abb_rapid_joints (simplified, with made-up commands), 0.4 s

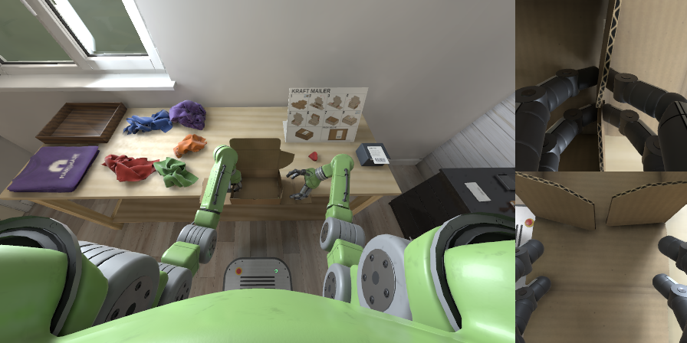R joints 19 -6 48 44 80 -123 21, 486 -178 842, 1 64 -77, 100 5 6, 94, tips 18 -55 146, 18 55 147, -18 55 146, -18 -55 147. L joints -11 -1 30 72 45 -127 -34, 490 118 834, 0 0 -100, 0 100 0, 0, tips 18 5 146, 18 -7 145, -18 -6 146, -18 6 146. Torso joints 771. Base. Head 0 58. Camera 101 -1 1603, 53 0 -85, -1 -100 0
T_ROB_R: MoveAbsJ [19.3,-5.7,47.9,44.4,80.4,-122.5,21.0], v10, fine, tool0;
T_ROB_R: g_MoveTo 94.1;
T_ROB_R: Set_thumb [18.4,-54.8,146.3];
T_ROB_R: Set_index [18.4,55.3,146.6];
T_ROB_R: Set_middle [-18.4,55.3,146.4];
T_ROB_R: Set_ring [-18.4,-55.5,146.7];
T_ROB_L: MoveAbsJ [-11.1,-0.9,30.1,72.4,45.1,-127.1,-33.6], v10, fine, tool0;
T_ROB_L: g_MoveTo 0.0;
T_ROB_L: Set_thumb [17.9,4.7,145.6];
T_ROB_L: Set_index [18.4,-7.2,145.3];
T_ROB_L: Set_middle [-18.4,-5.7,146.2];
T_ROB_L: Set_ring [-18.4,6.2,145.6];
Set_torso [771.0];
Set_base [0.0,0.0,0.0];
Set_head [-0.5,58.0];

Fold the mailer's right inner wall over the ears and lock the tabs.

T_ROB_R: MoveAbsJ [26.4,-11.1,46.5,55.5,86.4,-129.4,-5.3], v150, fine, tool0;
T_ROB_R: g_MoveTo 64.8;
T_ROB_R: Set_thumb [18.4,-42.8,146.3];
T_ROB_R: Set_index [18.4,36.8,146.6];
T_ROB_R: Set_middle [-18.4,36.2,146.4];
T_ROB_R: Set_ring [-18.4,-36.6,146.7];
T_ROB_L: MoveAbsJ [-11.1,-1.4,31.3,71.2,44.8,-126.6,-34.0], v20, fine, tool0;
T_ROB_L: Set_thumb [20.0,-24.4,125.6];
T_ROB_L: Set_index [17.4,34.8,111.3];
T_ROB_L: Set_middle [-19.4,37.3,113.2];
T_ROB_L: Set_ring [-19.4,-35.8,110.6];
Set_torso [768.6];
